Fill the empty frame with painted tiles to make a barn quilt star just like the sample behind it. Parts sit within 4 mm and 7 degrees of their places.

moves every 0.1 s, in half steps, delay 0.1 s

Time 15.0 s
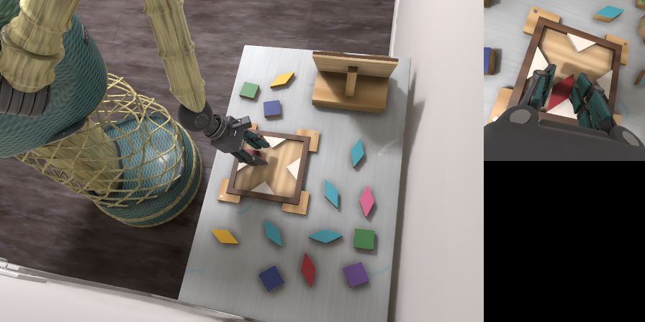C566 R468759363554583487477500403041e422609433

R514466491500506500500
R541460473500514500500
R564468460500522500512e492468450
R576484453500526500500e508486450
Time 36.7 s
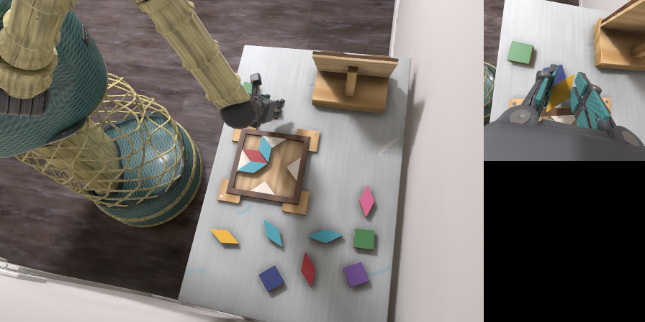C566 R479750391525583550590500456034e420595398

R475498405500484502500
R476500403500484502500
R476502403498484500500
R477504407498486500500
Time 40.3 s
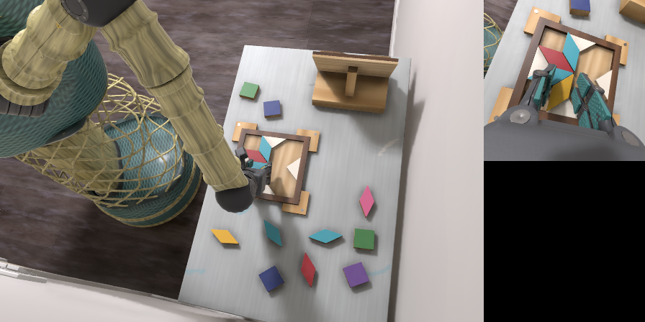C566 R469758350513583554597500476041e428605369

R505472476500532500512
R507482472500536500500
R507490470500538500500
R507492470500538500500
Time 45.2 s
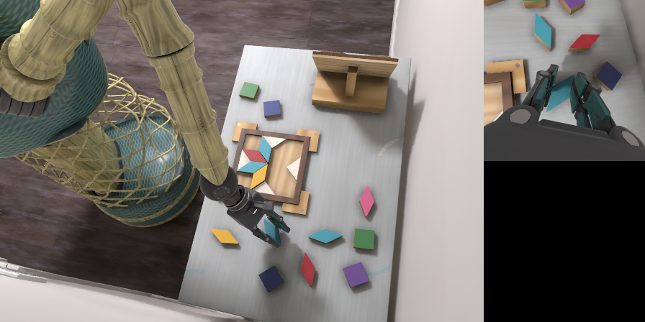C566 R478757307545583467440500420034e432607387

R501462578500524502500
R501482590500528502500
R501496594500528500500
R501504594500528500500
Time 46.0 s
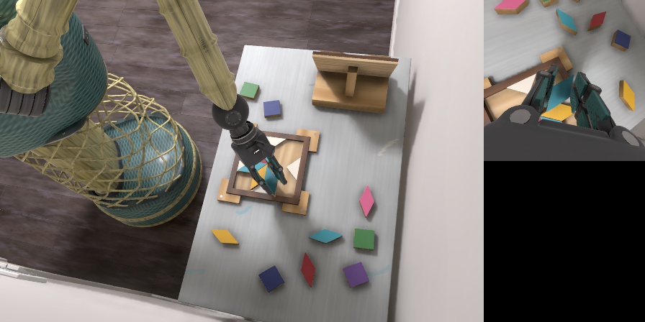C566 R478751341531583453416500445034e422605427

R502512508
hold
hold
hold
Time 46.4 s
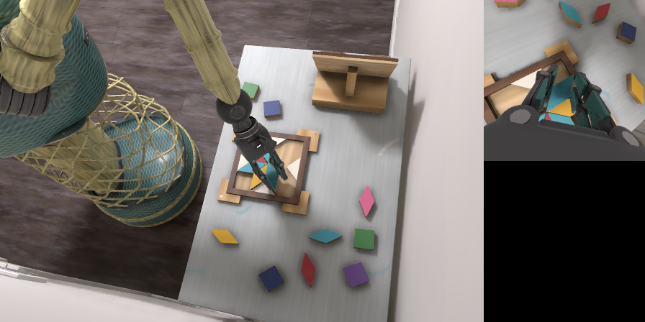C566 R479754344530583452415500447034e423608431

R500500500
hold
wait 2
R498502500500502500500
R498506498
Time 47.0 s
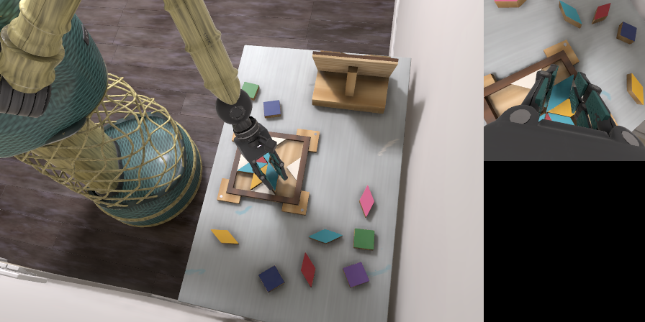C566 R479754344530583452415500447034e423608430

R500508498
R500508500
R498508502
R498508504
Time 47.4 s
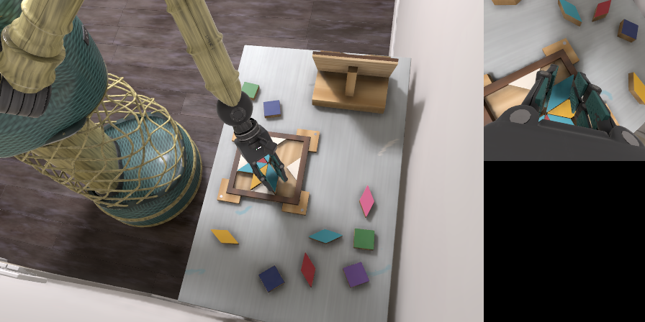C566 R479756343529583452415500447034e424610431

R500508502
R500510502
R498510500
R498510500
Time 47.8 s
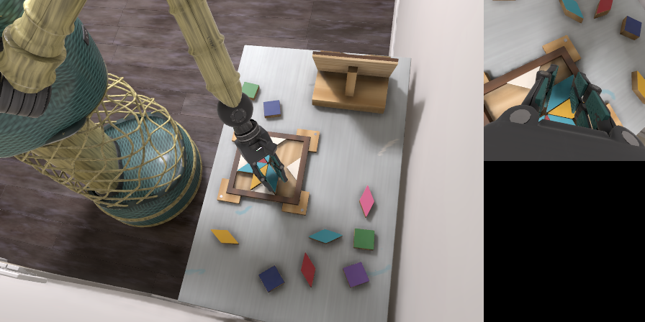C566 R478758344529583452415500447034e425612432

R498506500
hold
R500500500
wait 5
R500500500500500500510
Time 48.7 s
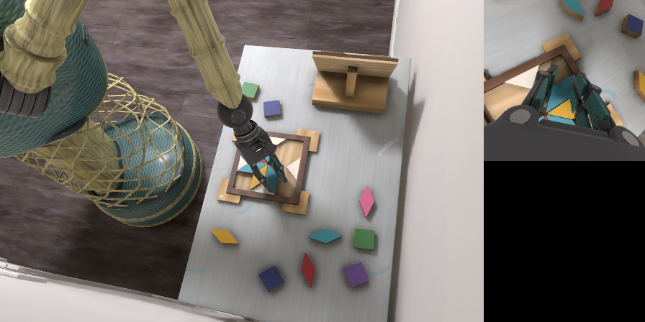C566 R478759344529583452415500447034e426613432

R500500500500500500507
hold
hold
R500492500
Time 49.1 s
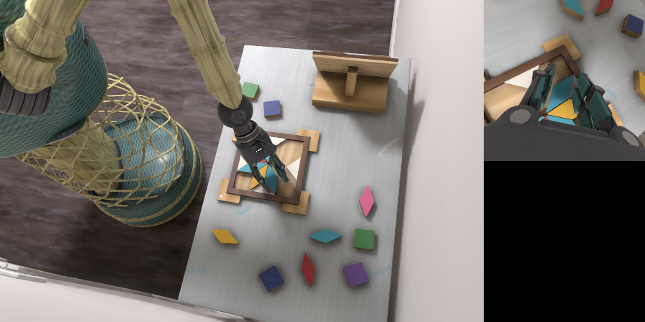C566 R478759343529583452415500447041e426613432

R500478500
R505464486500502500500
R514460452
R525468423500502500512
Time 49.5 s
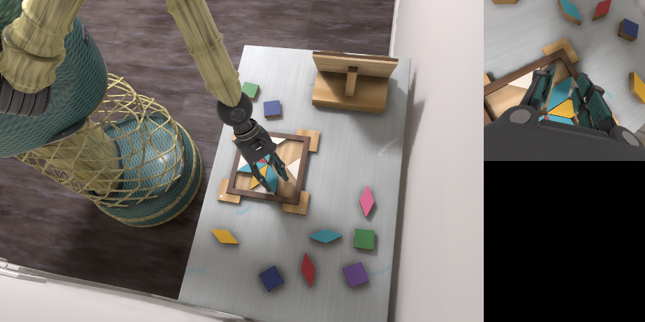C566 R479755342529583452415500448041e424609430

R531484409
R534494403498504498500
R532498405
R532498405498502498500
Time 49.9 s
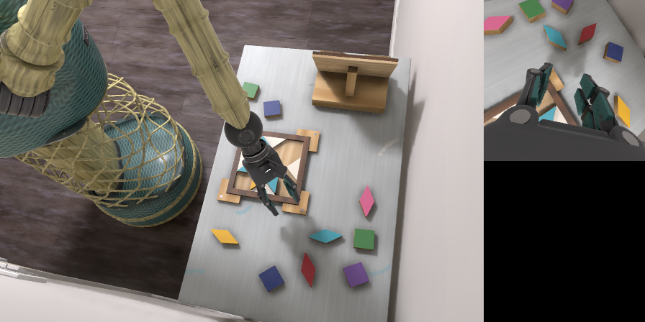C566 R485750323528583451414500450053e428606411

R532498401498504498500
R532500401
R534502405498502500500
R531504409498502500500
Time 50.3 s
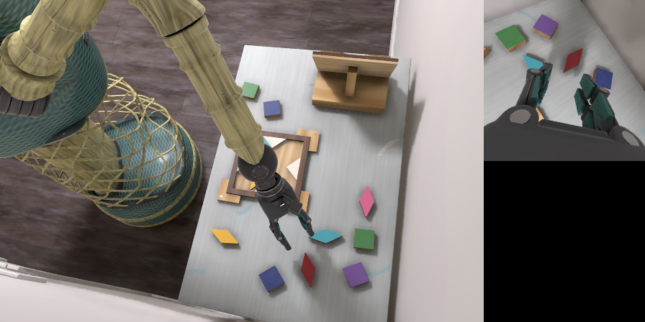C566 R492750302528582450412500452053e432608391

R527510419498502498500
R518516439498502498500
R511518466
R506514488
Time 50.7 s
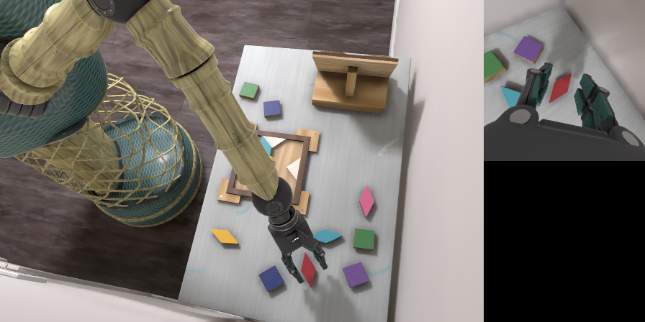C566 R498753284527582449412500453053e435613374

R502506500
R498502502
hold
hold
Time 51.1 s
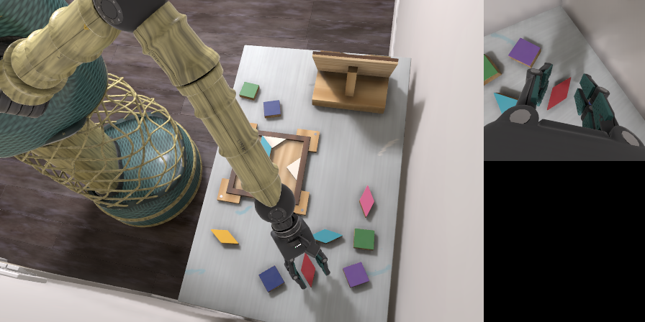C566 R499755282527581449412500453053e437615373

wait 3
R500498502
hold
R500498502
R500498502
hold
hold
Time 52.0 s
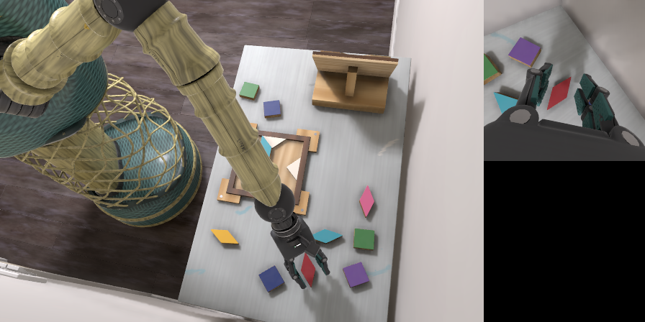C566 R499755282527581449412500453053e437615374

R500508502
R500520502
R500524502
R500520502500498500475
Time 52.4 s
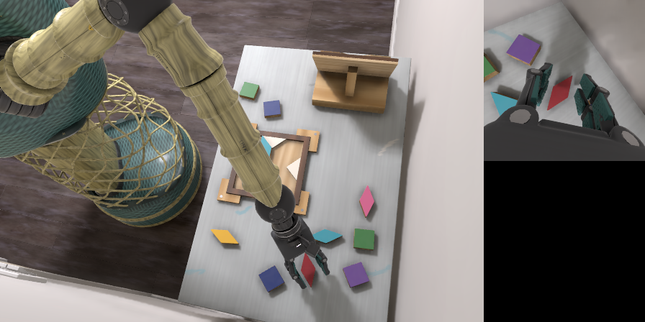C566 R499758282527581449412500453053e438617374

R498512502
R498504500
hold
hold
R500484500
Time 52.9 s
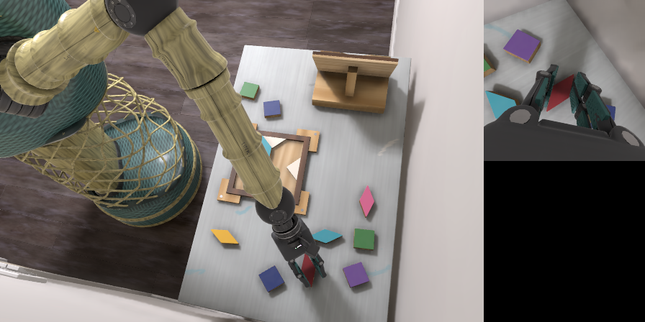C566 R499760282527581449412500453034e440620374

R498466506500498500490
R493452530500490500500
R488448558500480500500
R485462582500472500500
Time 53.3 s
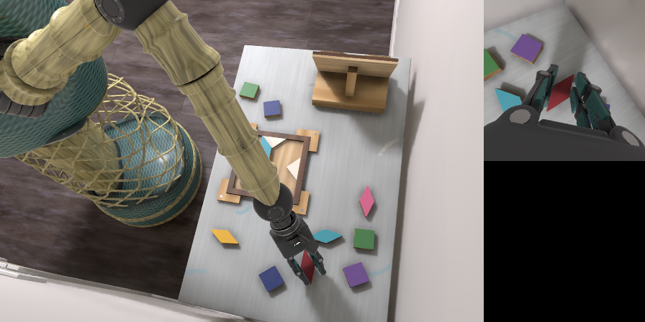C566 R499755285529581450414500450034e436614375

R485482593500468500500e476466555
R485494593500466500500e482476555
R483500591500464500500e482478547
R483500587500464500500
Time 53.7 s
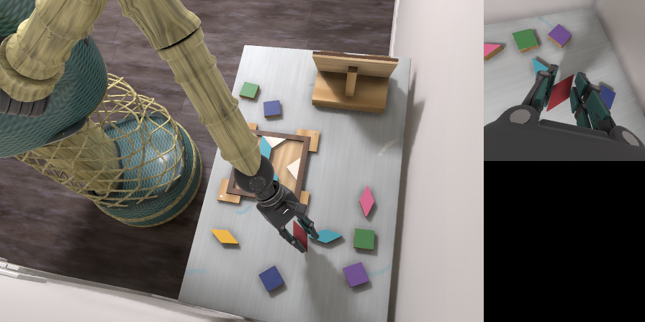C566 R496749304540581458428500431034e431606388

R483500587502466500500
R485500589502466500500
R485500591500464500500
R483502593500464500500e482488541
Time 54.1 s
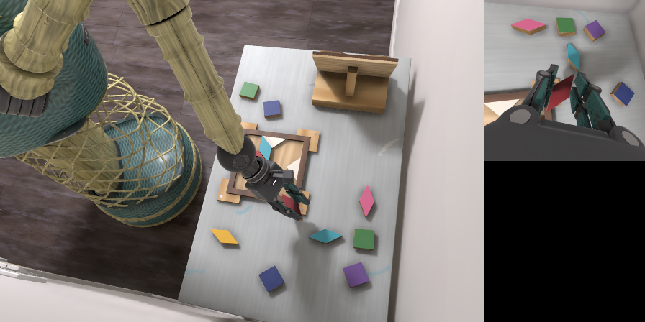C566 R492749323550581470449500414034e427602399

R482504595502468500500
R483510585502474502500
R485514572500478502500
R492518548500486500500
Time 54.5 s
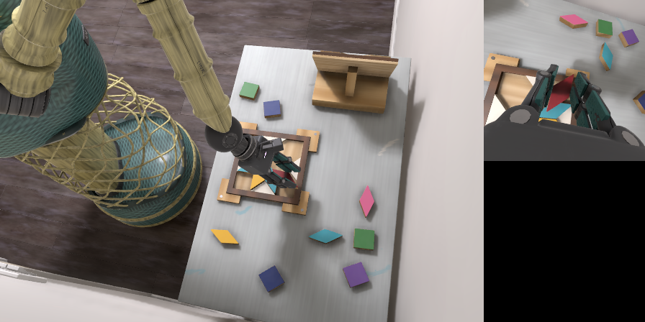C566 R488750343556581482470500405034e424601410

R495518522502494500500
R500512506
R500504500500498500500
R500500502
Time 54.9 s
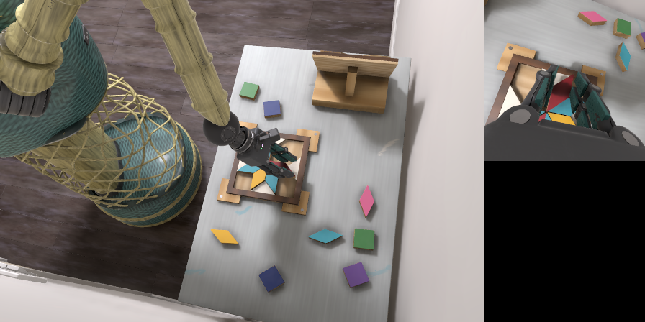C566 R487754350557581486476500403034e425604414

hold
hold
hold
hold
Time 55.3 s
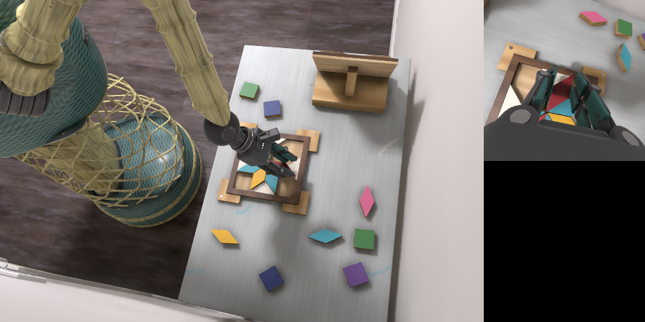C566 R487754350557581486477500403034e425604415

hold
R500500500
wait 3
R498500500
R498504498
R498506498
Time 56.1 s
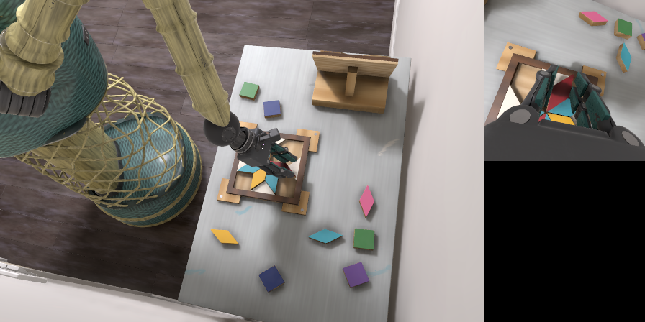C566 R487754350557581486477500403034e426604415

R500508500
R498508500
R498508500
R498508498e506506494
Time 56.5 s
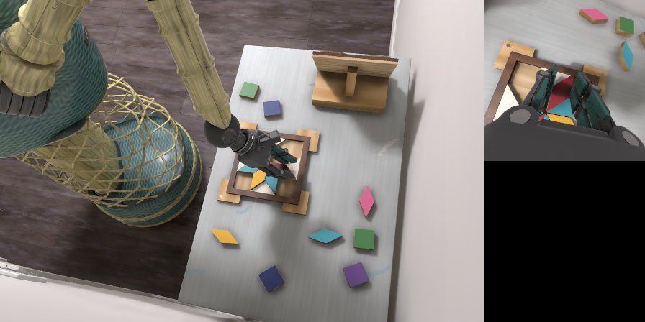C566 R487756350557581486477500403034e427606415

R498510498
R500510500
R500510502
R500508504
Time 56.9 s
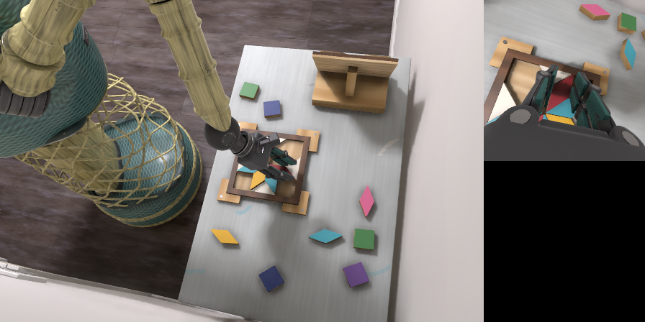C566 R487758349557581486477500403034e429608415

hold
hold
hold
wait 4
R500500500500500500510
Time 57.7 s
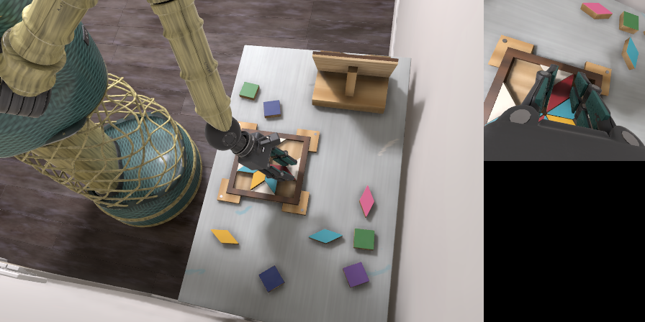C566 R487759350557581486477500403034e429609416

R500500500500500500507
hold
hold
hold
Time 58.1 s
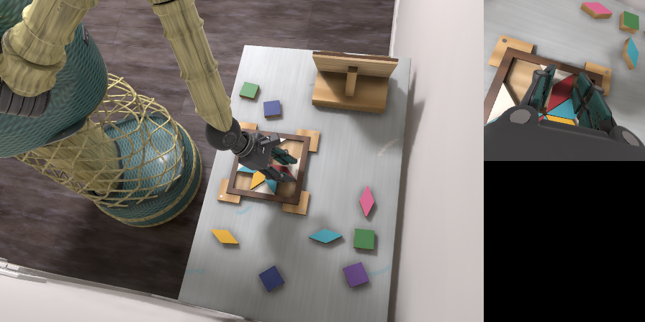C566 R487759350557581486477500403041e429609416

R498488500
R498472498500502500500
R483462481500508500500
R461462461502516500512
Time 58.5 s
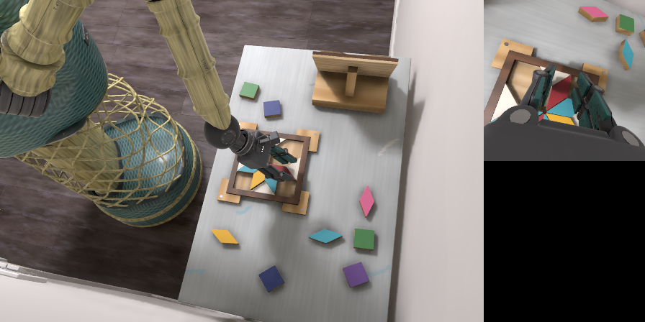C566 R486755349557581486476500403041e427606415

R446474442502524502500
R436486432500528502500e489482474
R435496430500530502500e497490474
R433500427502534502500e503496476
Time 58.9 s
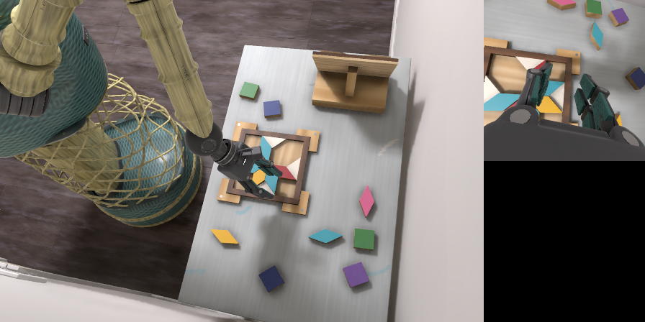C566 R475750338553582478461500408053e423600410

R433500429502534504500e505498474
R435500430500534504500e505498472
R435502430500532502500
R435504430500530502500
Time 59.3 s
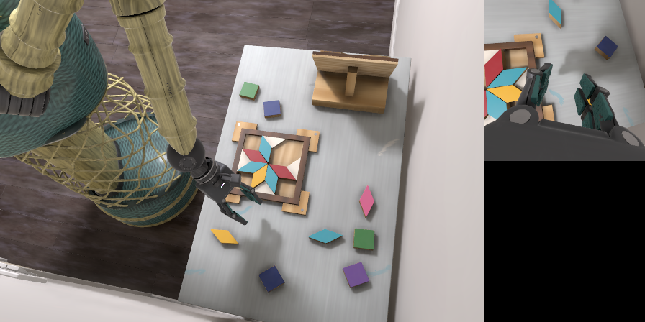C566 R459750320543583465437500422053e424599403

R440510436500526502500
R450516448500520502500
R467520465500514502500
R483518481
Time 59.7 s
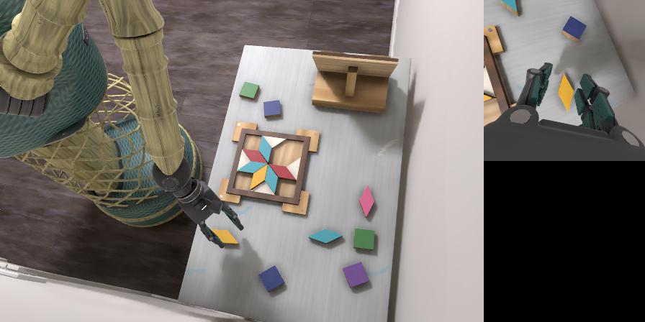C566 R447753307536584459424500435053e426601395

R492512496
R498504500
R500500502
R500500502500502500500
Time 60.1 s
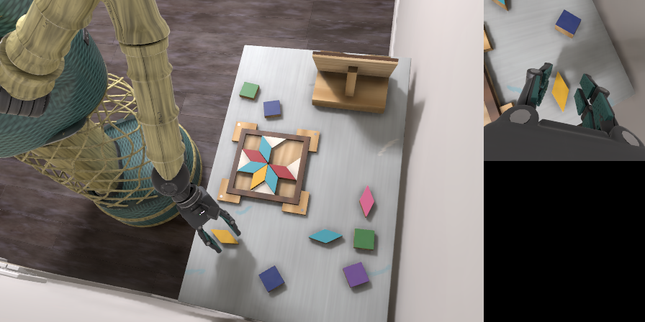C566 R445755305535584458423500436053e429604393

hold
R500500500
hold
hold
R500510498e506508492
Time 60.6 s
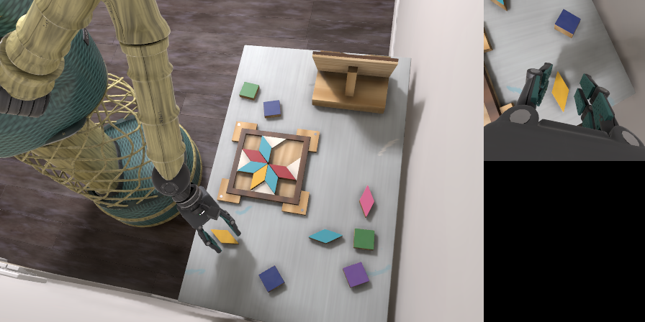C566 R445755305534584458423500437053e429604393

R500522498500498500500
R500524498
R500518500500500500475
R500510502
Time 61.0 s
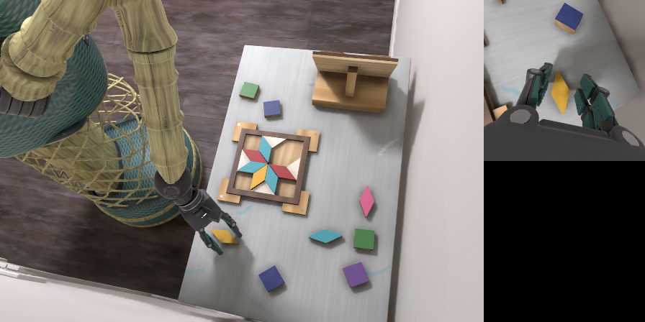C566 R445760305535584458423500436053e432608392

hold
R500500500
hold
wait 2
R500500500500500500490
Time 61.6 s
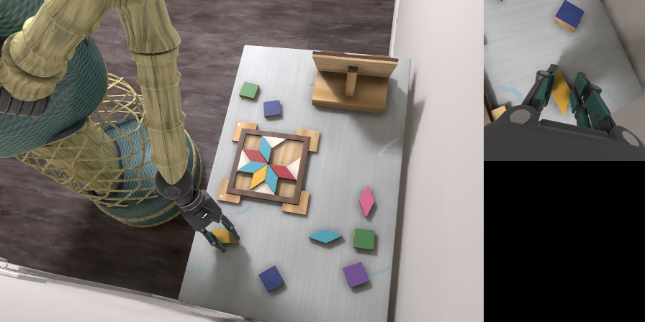C566 R445761305535584458423500436034e434610392

hold
hold
R500482500500498500500
R502464504500494500500
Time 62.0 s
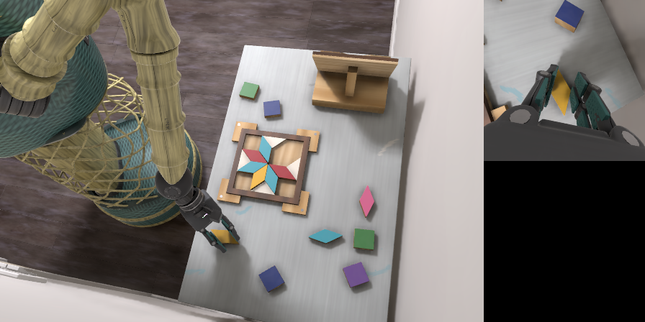C566 R445760305535584459423500436034e433609392

R513452525500482500500
R526452547500472500500
R534466559500466500500e463460517
R538484559500462500500e478476511
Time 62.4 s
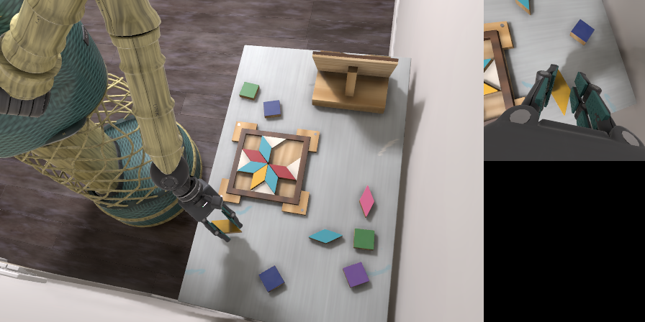C566 R450751312541584464434500425034e425600394

R538494555500462498500e486488509
R536498555500462498500e490492504
R532498555500462500500e492492500
R532498553502462500500e494494498
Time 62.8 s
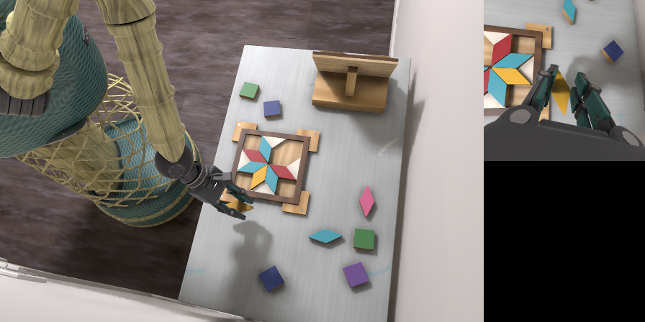C566 R458749324549584477458499409034e422597398

R532500551502464500500e496496494
R530502549500464500500e496494492
R530500549500462500500e496496490
R530500551502462498500
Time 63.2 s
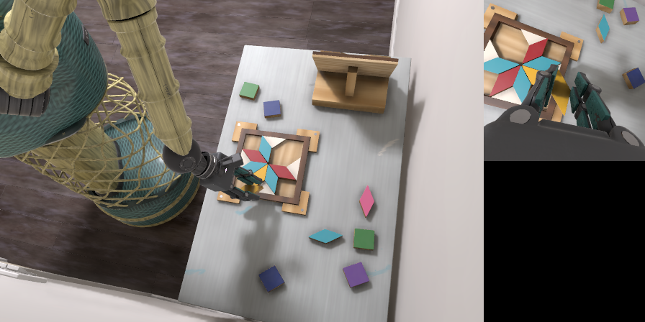C566 R465750336553584491485499401034e421595398

R530498551502462500500
R530498551500464500500
R532500553500464500500
R534500555502464500500
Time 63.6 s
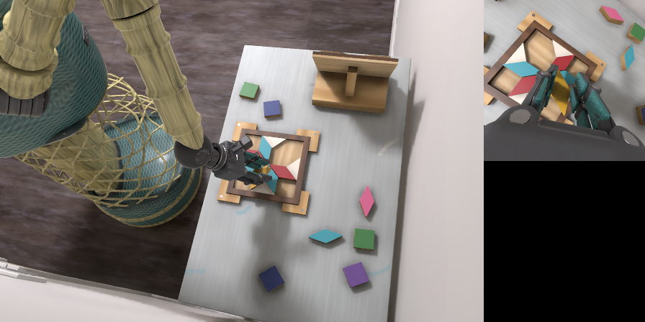C566 R472749347554584507513499401034e420595398

R534500557502462500500e500500490
R536502559500462500500e502502494
R536506561500466498500
R534512559500470500500
